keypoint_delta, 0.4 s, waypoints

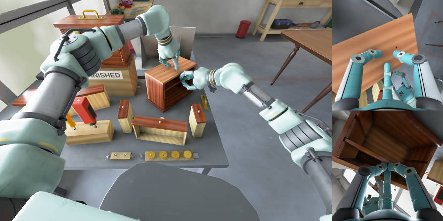R 89 384 565, -62 48 62, -71 0 -71, 6, tips 0 -10 147, 8 4 147, -12 6 148. L 38 331 623, 28 88 39, 51 -48 72, 30, tips 0 23 147, 20 -11 146, -20 -11 146. Base. Head 13 47. Camera 1323, 0 73 68, 100 0 0

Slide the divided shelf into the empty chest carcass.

R500501502497501496503501503t500500500i500500500m503499499 L501478502505494509490507489t500500500i505493502m491490504 B500500500
